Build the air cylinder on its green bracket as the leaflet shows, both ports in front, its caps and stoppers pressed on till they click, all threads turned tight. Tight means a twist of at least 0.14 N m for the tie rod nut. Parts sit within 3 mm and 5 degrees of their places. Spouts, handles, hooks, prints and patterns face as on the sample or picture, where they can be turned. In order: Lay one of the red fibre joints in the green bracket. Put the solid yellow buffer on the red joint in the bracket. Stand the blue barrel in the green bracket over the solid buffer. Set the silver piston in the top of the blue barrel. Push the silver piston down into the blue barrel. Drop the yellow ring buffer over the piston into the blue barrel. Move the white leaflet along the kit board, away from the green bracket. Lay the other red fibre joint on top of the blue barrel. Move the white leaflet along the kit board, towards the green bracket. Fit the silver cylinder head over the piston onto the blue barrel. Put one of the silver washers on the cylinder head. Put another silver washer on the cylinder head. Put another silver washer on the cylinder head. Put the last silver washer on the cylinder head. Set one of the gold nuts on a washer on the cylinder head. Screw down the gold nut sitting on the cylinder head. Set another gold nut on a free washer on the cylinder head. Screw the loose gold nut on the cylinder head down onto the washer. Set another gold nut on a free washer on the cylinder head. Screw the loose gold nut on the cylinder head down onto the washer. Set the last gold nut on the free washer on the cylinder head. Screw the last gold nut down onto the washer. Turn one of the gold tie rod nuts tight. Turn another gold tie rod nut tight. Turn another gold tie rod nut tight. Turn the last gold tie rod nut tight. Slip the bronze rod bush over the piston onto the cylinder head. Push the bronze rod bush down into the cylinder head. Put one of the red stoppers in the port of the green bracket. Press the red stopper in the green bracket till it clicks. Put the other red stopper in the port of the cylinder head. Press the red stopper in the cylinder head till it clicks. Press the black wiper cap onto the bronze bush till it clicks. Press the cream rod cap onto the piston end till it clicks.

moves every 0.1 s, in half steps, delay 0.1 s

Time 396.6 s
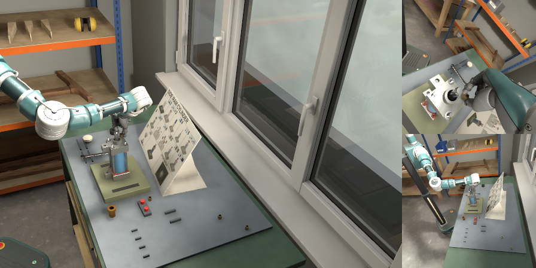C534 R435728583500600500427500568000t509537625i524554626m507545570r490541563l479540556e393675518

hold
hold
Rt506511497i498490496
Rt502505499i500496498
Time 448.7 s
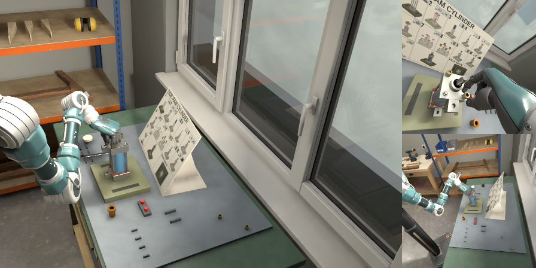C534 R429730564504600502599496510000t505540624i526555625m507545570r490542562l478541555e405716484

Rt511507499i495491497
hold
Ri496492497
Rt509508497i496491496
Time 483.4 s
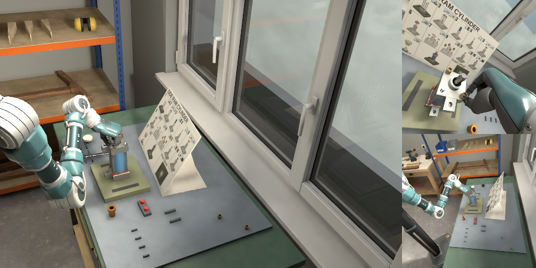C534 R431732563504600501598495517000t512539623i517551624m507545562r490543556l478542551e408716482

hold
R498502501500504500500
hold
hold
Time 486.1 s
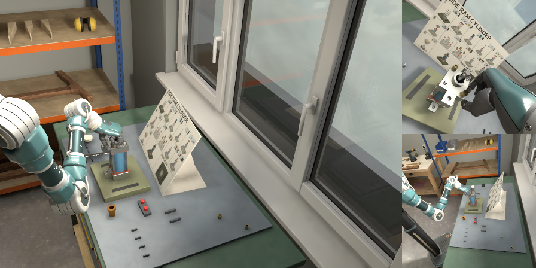C534 R430732563505600500590495543009t515530625i515564626m506544574r490540566l479539559e413717475

R498498501
R496498501502504499500
R496498501501518502500
R496498501503532501500e481496526
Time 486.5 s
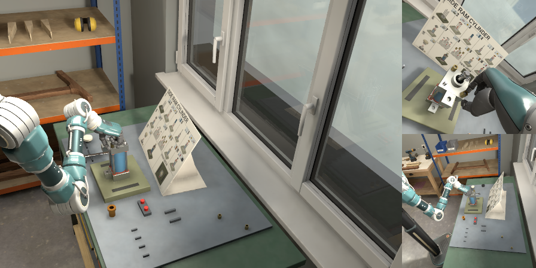C534 R430732563505600501592495539009t515530625i515564626m506544574r490540566l479539559e412717477

R496500499503540501500
R497500499502540499500
R499498498500540500500
R499498498500536500500
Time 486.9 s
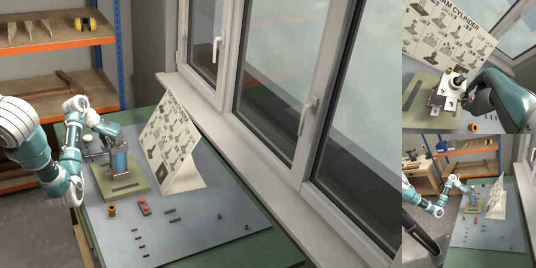C534 R430732563505600501599495511009t515530625i515564626m506544574r490540566l479539559e406716483

R497498497500524500500
hold
R497498499
hold
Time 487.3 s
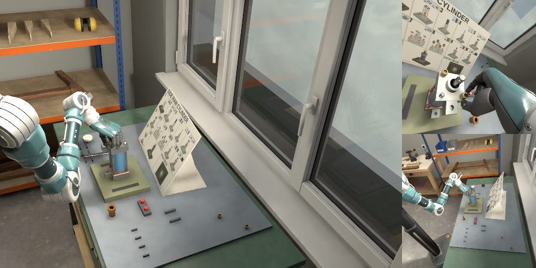C534 R430732563505600500600495500009t515530625i515564626m506544574r490540566l479539559e404715485

Rt500504500i500496500
Rt500506500i501494500
R497500499t500501500i501494500
Ri500494500
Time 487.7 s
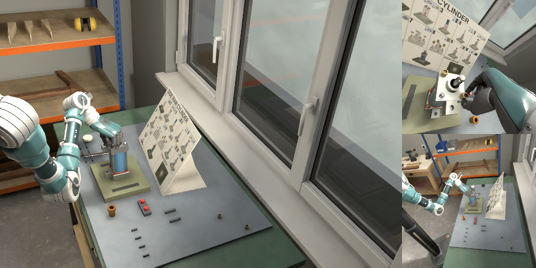C534 R430732563505600500600495501005t515531625i516559626m506544574r490540566l479539559e404715485

Ri500494500
Ri500494500
Rt501505499i501497499
Rt501510498i501494497m500500498r500500498l500501499
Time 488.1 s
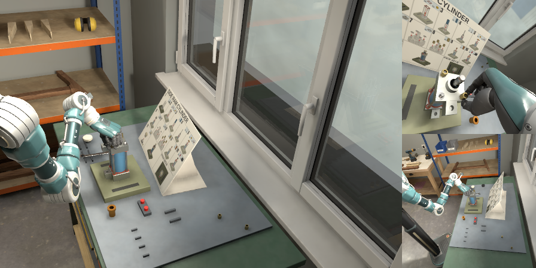C534 R430732563505600500600495501003t515530625i516553626m506544574r490540566l479539559e404715485

R497502499t501508498i501496498m500500497r500500497l501500497
Rt501508498i501496499m500500497r500500497l501500497
R498502501t502508498i501496499m500500497r500500497l501500497
R498504501t502508498i501494498m500500497r500500497
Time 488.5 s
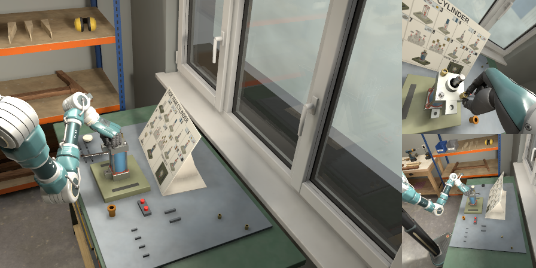C534 R430732563505600500600495501000t514535624i517551625m506544571r490540562l479539556e404715485

Rt502509497i501493497m500500497r500500497l500500498
R498502501t503509498i501492497m500500497r500500497l500500498
Rt503509497i501492496m500500497l500501498
R496502499i502492496m500500497r500501498l500501498
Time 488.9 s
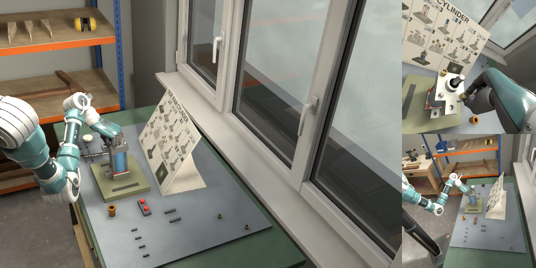C534 R430732563505600500600495501000t513539623i517549624m506544567r490540559l479539553e404715485

Rt503509497i502491496m500500497
Rr500501498l500501499
R498502501i501491497m500501498r499501499l500501499
hold
R497502499r499501499l500501499
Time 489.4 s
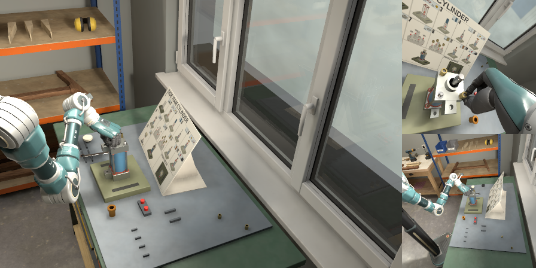C534 R430732562505600500600495501000t514539623i518548624m506545563r490541557l478541551e404716485

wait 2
R497500499r500501500
Rt501504499i501496499
Rt500499500i500501500r500499500
Rr500499500
Rt500498500i500502500
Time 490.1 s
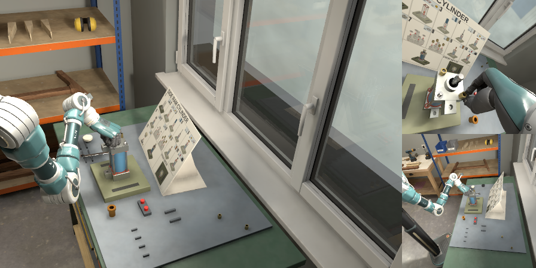C534 R430732562505600500600495501000t515539623i518549624m506545563r490541556l478542551e404716485

Rt500497500i500503500
Rt500495500i499504500
Rt500488501i498514500m500499504r500500503l500499501
Rt501486502i498513501m500500505r500499504l501498506
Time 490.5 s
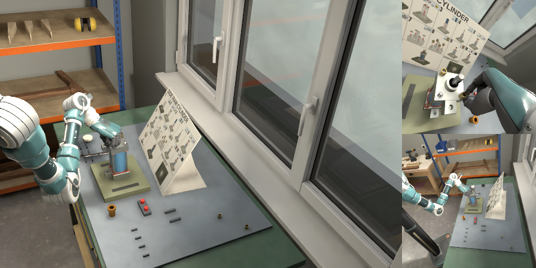C534 R430732562505600500600495501001t514534623i517555624m506544564r490541557l478541551e404716485

Rt501488502m500499504r500499507l500499504
R497498499t501497501m500498505l500499503
Rt500503500m500498504r500500504l501498503
Rt500505500i499501500m500499504l501499503
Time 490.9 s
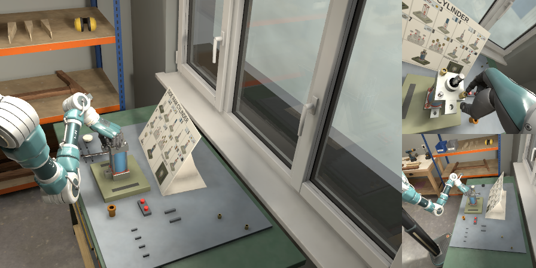C534 R430732562505600500600495501013t515525624i516564625m507542571r490540564l478539556e404716485

Rr500500502
Rm500501502l500500502
hold
Rl500500501
Rm500501501
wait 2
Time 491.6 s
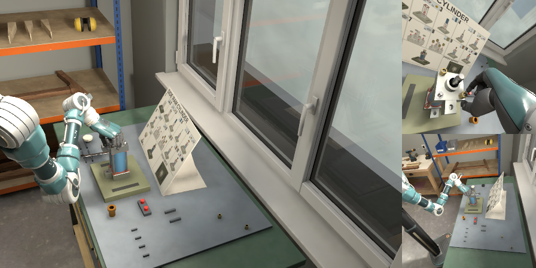C534 R430732562505600500600495501011t515528624i515565625m507543574r490540566l478539559e404716485

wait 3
R497498499t500499500
R497496499
hold
R497494499
R497486499
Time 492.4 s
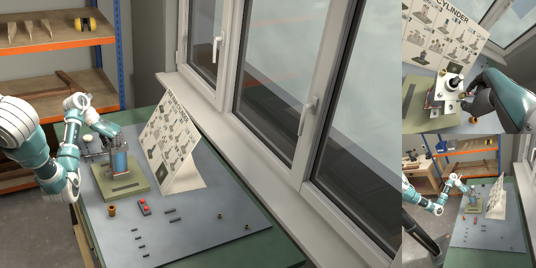C534 R430732562505600500600495501012t515527625i515565625m507543574r490540566l478539559e404716485

R497474499
R497462499
R497454499e490492520
R497458499e478494521
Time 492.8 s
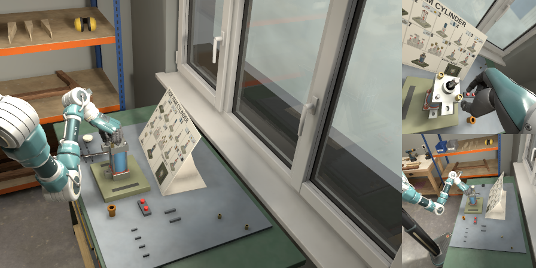C534 R430725562505600500600495501012t515527625i515565625m507543574r490540566l478539559e404714488

R497468497e474496516
hold
R497494499
hold
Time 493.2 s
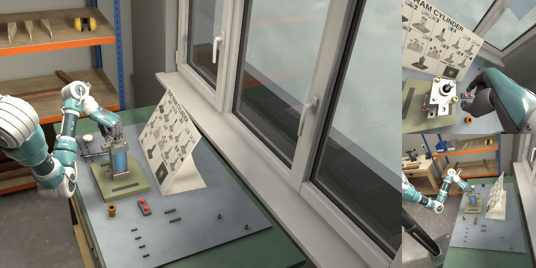C534 R430721562505600500600495501012t515527625i515565625m507543574r490540566l478539559e400714489

hold
R516502492500498500500t500499500i500502500e521502493
R537502485500496500500e535504484
R564504476500492500500e550504474
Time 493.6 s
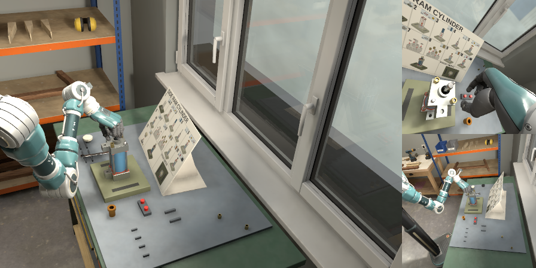C534 R434721561505600500600495502014t515527625i515567625m507544574r490540566l478539559e404714488

R581504472500490500500e562502466
R594506467500488500500e568502457
R600506465499486503500e563500455
R601506462499486503500e558498454
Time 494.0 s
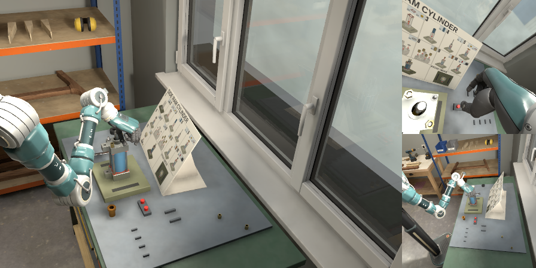C534 R453722554503600500599497511014t515526625i515567625m507544574r490540566l478539559e417715479

R602506464500486500500e546498461
R602506464500486500500e540496463
R602506464500486500500e544490463
R604506464500488500500e550486461
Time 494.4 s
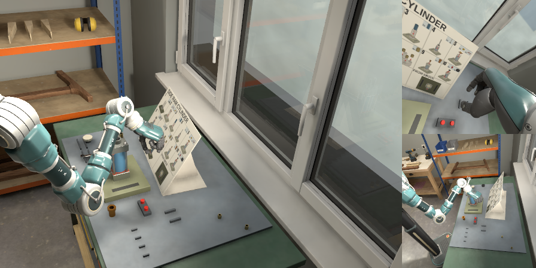C534 R475724547502600500598498521014t515526625i515567625m507544574r490540566l478539559e426714471

R604508464500488500500
R604506464500486500500
R602506464500486500500
R602506464500486500500
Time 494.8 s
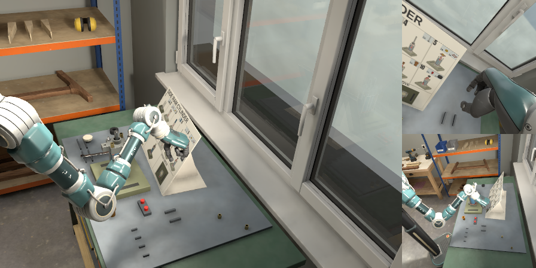C534 R498725539501600500595499530014t515526625i515567625m507544574r490540566l478539559e437710464

R602506464500488500500
R604504464500488500500
R602506464500486500500
R594504467500488500500
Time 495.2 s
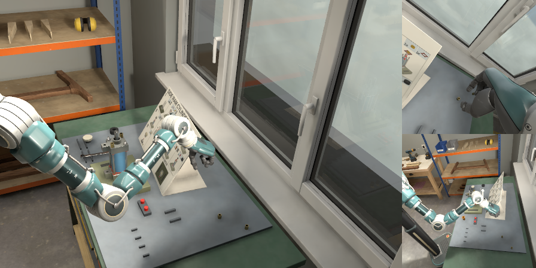C534 R520727532500600500592500539014t515526625i515567625m507544574r490540566l478539559e447703461

R581504470499490498500
R560502477499492498500
R541502484500494500500
R518498492
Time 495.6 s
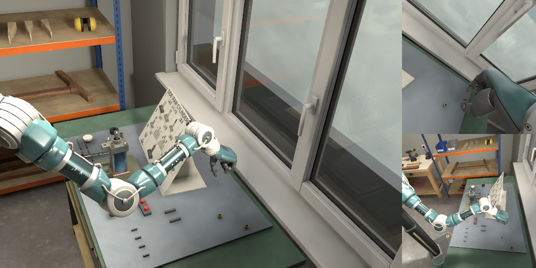C534 R534728527500600500589501545014t515526625i515567625m507544574r490540566l478539559e453698460

hold
R496498499
hold
R497500499
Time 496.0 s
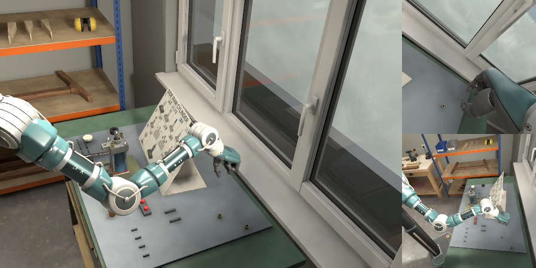C534 R535728526500600500589500545014t515526625i515567625m507544574r490540566l478539559e453697460

R497504499e504502499
R497514499e504514499
R497528499e504528499
R496540499e503540501
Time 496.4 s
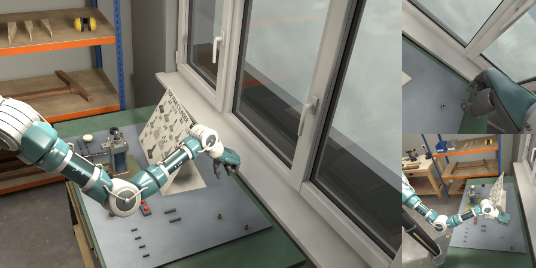C534 R535731526500600500589500545014t515526625i515567625m507544574r490540566l478539559e454700460

R496548499e501546502
R496556499e499548503
R497554499e499546503
R497546499e501544502
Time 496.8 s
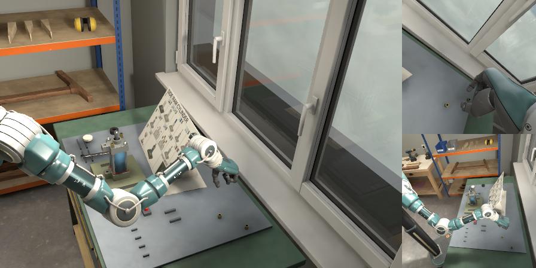C534 R535743526500600500589500545014t515526625i515567625m507544574r490540566l478539559e453711460

R497540499e503542501
R497540499e503542501
R497542499e501542502
R497542499e501542502
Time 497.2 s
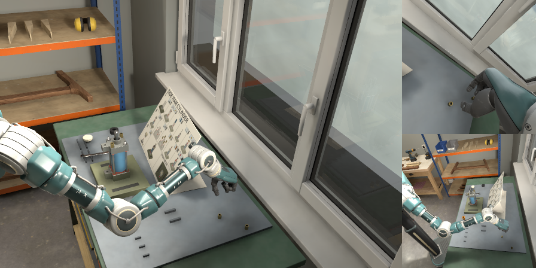C534 R535752526500600500589500545014t515526625i515567625m507544574r490540566l478539559e453720460

R497540499e501542502
R497540499e503542501
R497540499e503542501
R497542499e501544502
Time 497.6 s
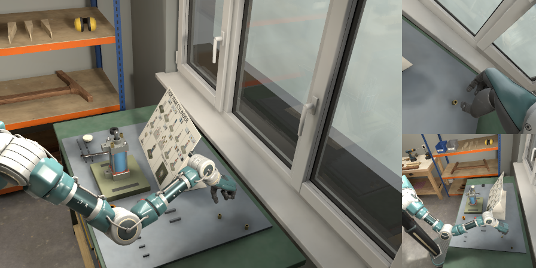C534 R535761526500600500589500545014t515526625i515567625m507544574r490540566l478539559e454729460

R497542499e501544502
R496542499e501544502
R497536499e503542501
R497526499e504536501
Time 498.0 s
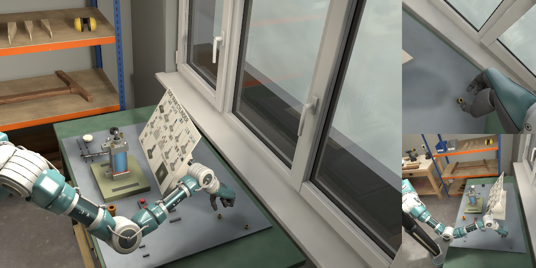C534 R535770526500600500589500545014t515526625i515567625m507544574r490540566l478539559e454739460

R497512499e503520501
hold
hold
hold
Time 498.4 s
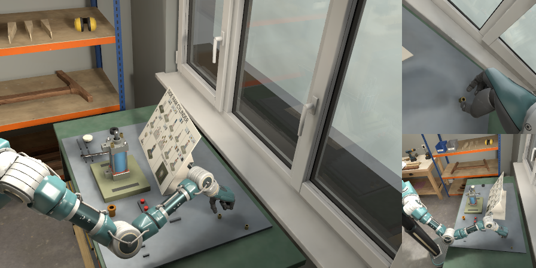C534 R535772526500600500589500545014t515526625i515567625m507544574r490540566l478539559e454741460

hold
hold
R500512494
R500526489
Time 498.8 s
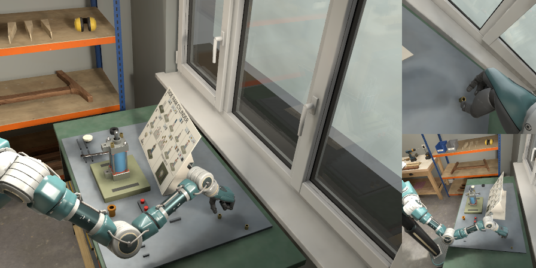C534 R535773526500600500589500545014t515526625i515567625m507544574r490540566l478539559e454741459

R499532492499502498500
R499528496
R497516499
hold
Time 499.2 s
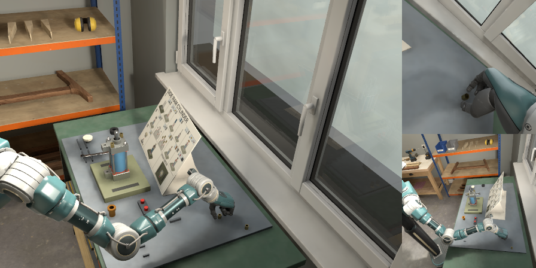C534 R535779525500600500590500544014t515526625i515567625m507544574r490540566l478539559e452743459

hold
Rt500504500i500498500
Rt500506500i500496500
Ri500496500
Rt500505500i500496500
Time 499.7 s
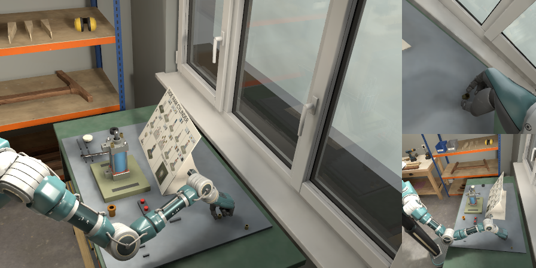C534 R535778525500600500590500544008t515531625i515564625m507544574r490540566l478539559e452743459

Rt500505500i500495500
Rt500505500
Rt500505500i501495500
Rt500503499i500497499
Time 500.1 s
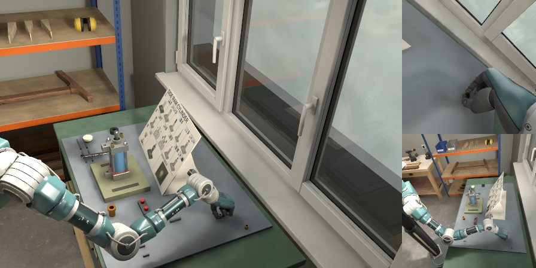C534 R535778525500600500590500544002t515535625i515561626m507544574r490540566l478539559e452743459

Rt500506498i501493498m500500498r500500499l500501499
Rt501511496i502489496m500500497r500500497l501500497
Rm500500497l501501497
Rt501512496i502488496m500500497r500500497
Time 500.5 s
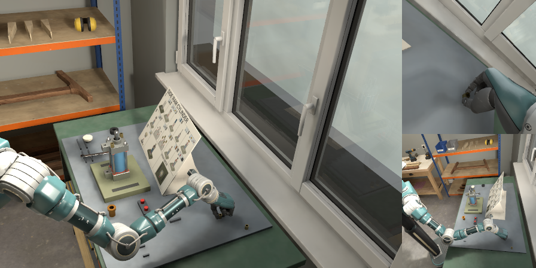C534 R535778525500600500590500544000t515536624i516559625m507544572r490540563l479539557e452743459

Rm500500497r500500497l501501498
Rm500500497l500500498
Rm500500497r500500497l500500498
R497496499
R497484499m500500497r500501497l500501498
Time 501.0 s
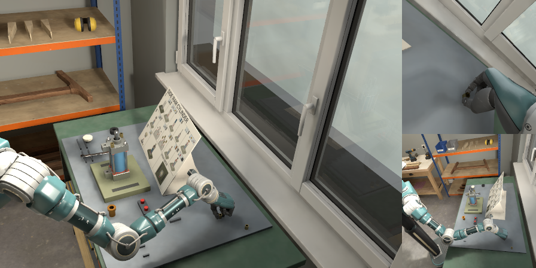C534 R535778525500600500590500544000t515536624i516559625m507544567r490540560l479540554e452743459

R496468499
R487454505500496500500t502512496m500500497r500501498l500501498
R470450512500492500500
R445448524500488500500
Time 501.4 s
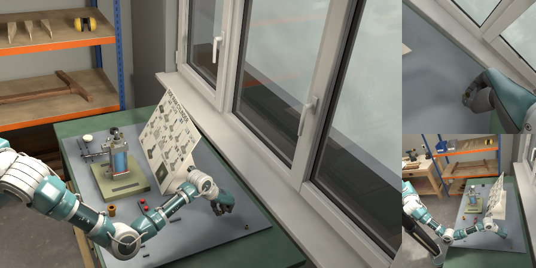C534 R534772526501600500589500546000t515536624i516559625m507544564r490541557l478541552e453742458

R423452533500484500500m500501499r500501499l500501499
R412452539500480500500
R411452542500478500500
R411450542500478500500r499501499
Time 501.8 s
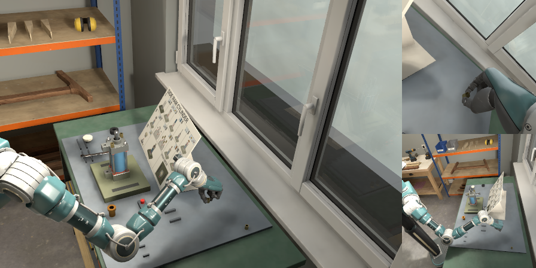C534 R519762533501600500583499556001t515536624i516559625m507545563r490542556l478542551e451744458

R410450540501480502500
R410450540501480502500
R411450542500478500500
R411452542500478500500
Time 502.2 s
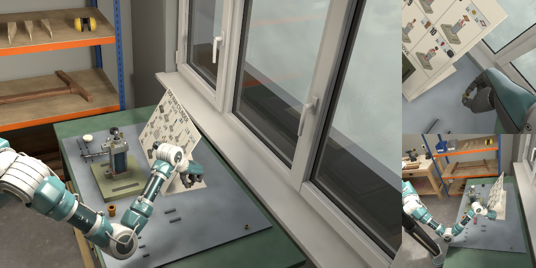C534 R500752542501600500573499568001t515536624i516559625m507545563r490543556l478542551e450745462

R410450540500478500500
R410450540501480502500
R410450540501480502500
R411452542501478502500
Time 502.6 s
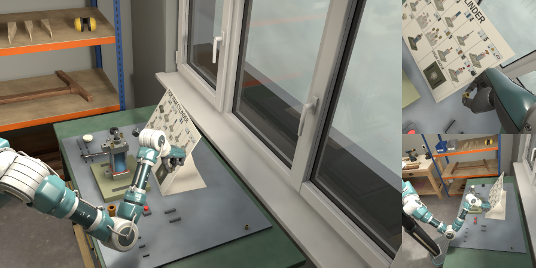C534 R482742551501600500562499578001t515536624i516559625m507545563r490543556l478542551e449744471

R411450542500478500500
R410450540500480500500
R410450540500480500500
R410452540500478500500
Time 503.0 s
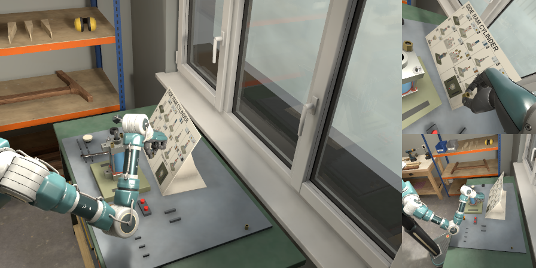C534 R464732560501600500550500587001t515536624i516559625m507545563r490543556l478542551e447741483

R410452540500478500500
R418458537500480500500
R426468532501482502500
R447492523501486502500
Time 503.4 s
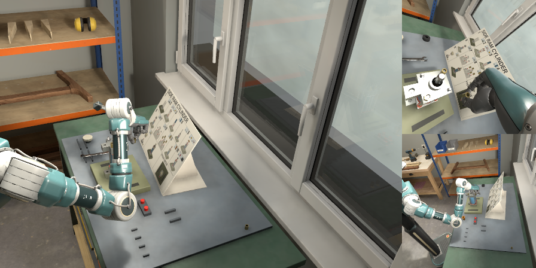C534 R446723569501600500536500593001t515536624i516559625m507545563r490543556l478542551e444737495

R467512514500490500500
R485514505
hold
hold
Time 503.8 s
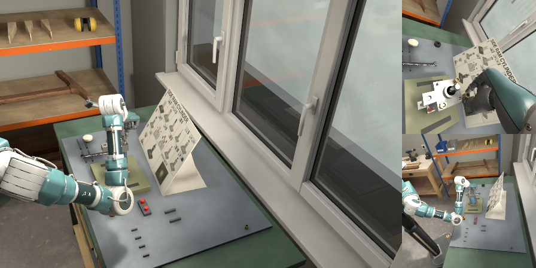C534 R441724572501600500530500595001t515536624i516559625m507545563r490543556l478542551e442737496

R498506494504502501500
R497514492508502499500
hold
hold
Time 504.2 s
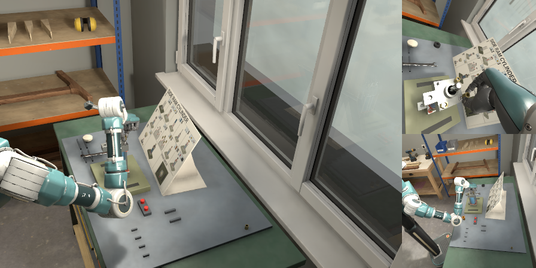C534 R441726571501600503531496595001t516536624i516559625m507545563r490543556l478542551e441740493

hold
R497500499
hold
R499502498
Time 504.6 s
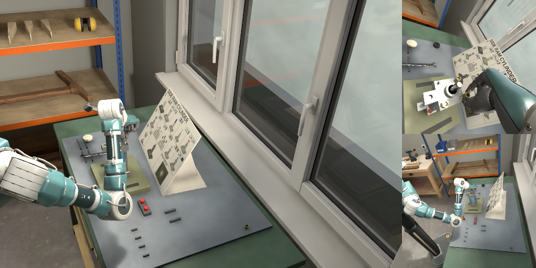C534 R441726571501600503531496595001t515536624i516559625m507545563r490543556l478542551e441740493

R497506499
R497508499
R497508499
R497508499
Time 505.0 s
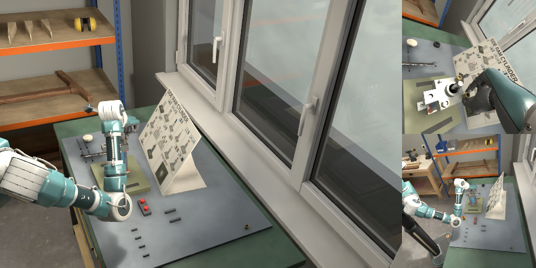C534 R441728571501600503531496595001t515536624i516559625m507545563r490543556l478542551e441741492

R497508499
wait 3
Rt501506498i501494498m500500501r500500501l500500501
Rt500496500i500504500m500500502r500499502
Rt499495500i501505500m500500503l500499502
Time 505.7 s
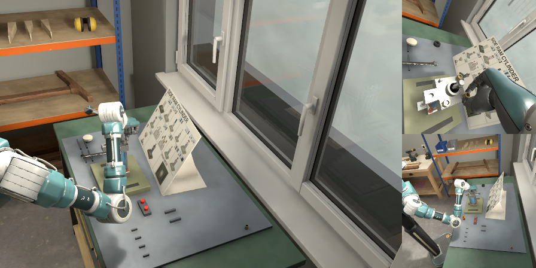C534 R441729571501600503531496595002t515536624i516560625m507545564r490542556l478542551e441741491

Rt495497500i505503500r500499502l501499502
Rt491501500i509499500m500500502r500500502
Rt490505500i510495500m500500502r500500502l501500502
Rt493506500i506494500
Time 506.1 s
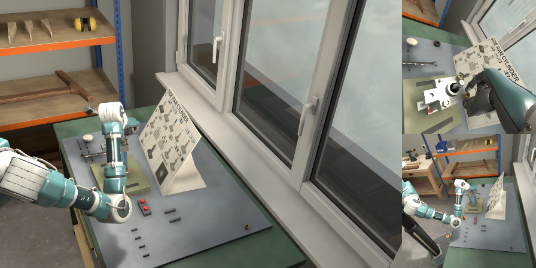C534 R441729571501600503531496595006t509533624i523562625m507545567r490541559l478541553e441741491

Rt500508500i500493499m500500502r500500501
Rt507511499i496490498r500500501
Rt510512498i495488497
Rt511507499i496492498l500500501
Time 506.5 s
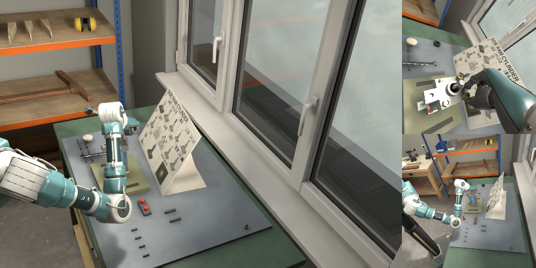C534 R441729571501600503531496595000t506541625i525556625m507545569r490541561l478541555e441741491

Rt510507498i496492497r500500501
Rm500500501
Rt509509497i496491496
Rt509510496i496490495
